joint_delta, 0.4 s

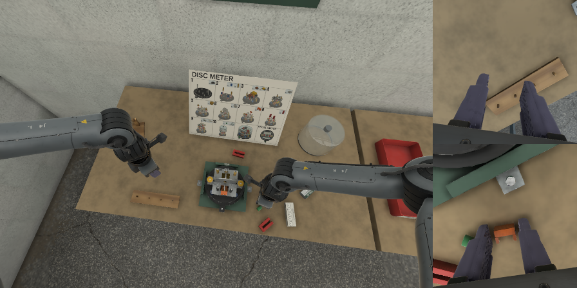R joints 77 29 -126 101 -50 -19 -95, 362 -163 16, 0 0 -100, 96 -27 0, 34. L joints 89 51 -116 114 -66 -11 -75, 395 265 145, 0 0 -100, -72 -70 0, 40. Torso joints 545. Base. Head 7 66. Camera 219 7 835, 40 5 -91, 12 -99 0

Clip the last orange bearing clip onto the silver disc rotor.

R494498498493505499495479 B500500500
